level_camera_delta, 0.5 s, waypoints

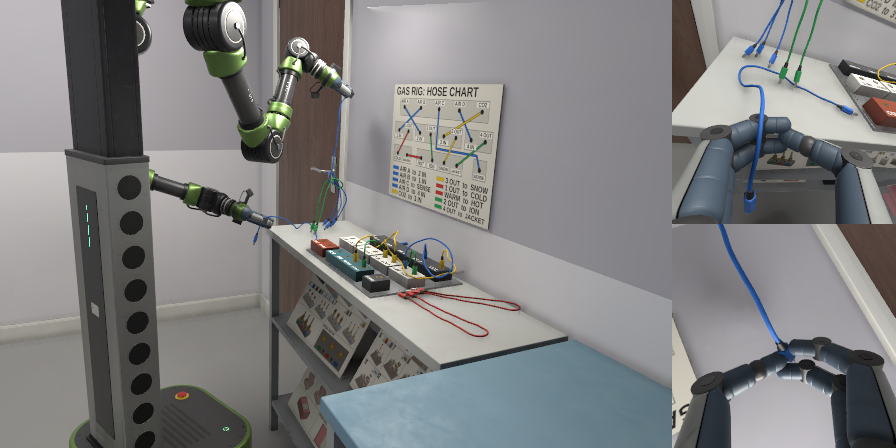R 49 0 1837, 64 44 63, -51 -37 78, 0, tips 0 -6 129, 12 13 132, -12 -1 128. L -204 443 1740, 89 41 23, 32 -19 -93, 0, tips 0 3 129, 12 -2 131, -12 -3 130. Base. Camera 1334, 1 24 97, 100 -3 0

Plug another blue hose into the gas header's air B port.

R502497500499500502501t500511495i500475475m500493494 L500500499500499500500t500494496i500505497m500505497 B500500500
